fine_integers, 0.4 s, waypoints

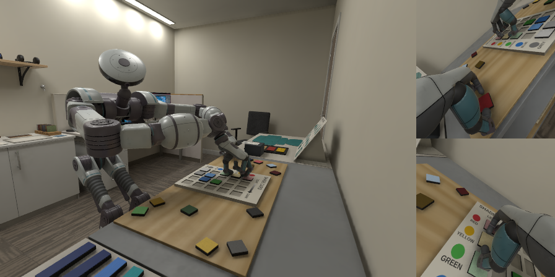R 861 86 24, 0 0 -100, 99 12 0, 20, tips 25 30 134, 26 84 135, 9 56 79. L 672 362 14, 0 0 -100, -97 24 0, 26, tips 24 -26 133, 25 -91 136, 9 -54 93. Base. Camera 1230 -721 368, -54 82 -19, 83 55 3
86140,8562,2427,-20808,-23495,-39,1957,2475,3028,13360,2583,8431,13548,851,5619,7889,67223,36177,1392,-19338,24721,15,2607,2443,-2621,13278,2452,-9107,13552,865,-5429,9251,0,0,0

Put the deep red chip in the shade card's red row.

86129,8567,2641,-20797,-23496,5,2108,2472,2929,13361,2575,8536,13549,853,5629,7891,67264,36190,1381,-19339,24721,15,1152,2447,-3671,13304,2626,-8221,13552,866,-5447,9241,-9,2,-1
